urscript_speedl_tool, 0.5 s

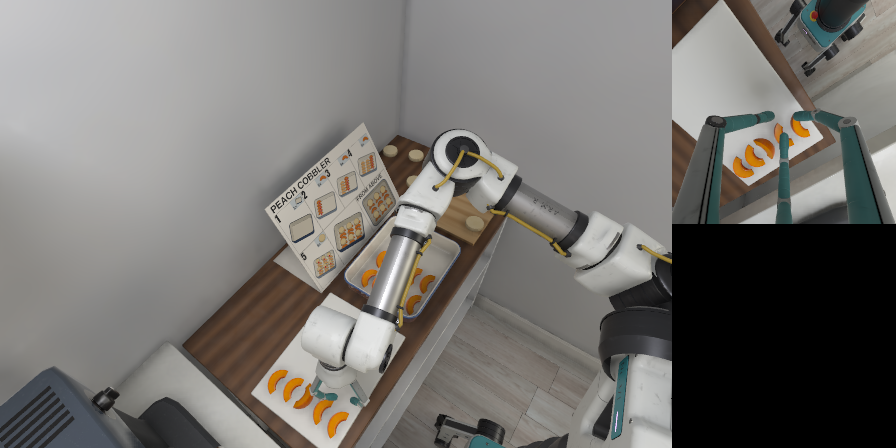R -47 903 269, 3 100 -2, -21 -1 -98, 33, tips 0 -23 199, 19 12 199, -20 12 200. Base. Camera 989, -6 77 64, 100 7 0

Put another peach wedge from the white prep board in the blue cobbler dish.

speedl(in_tool([-0.010, 0.032, 0.036, 0.01, -0.03, 0.21]), a=5)
rq_move(206)
set_thumb([0.000, 0.000, 0.000])
set_index([0.000, 0.000, 0.000])
set_middle([0.000, 0.000, 0.000])
set_base([0.000, 0.000, 0.000])
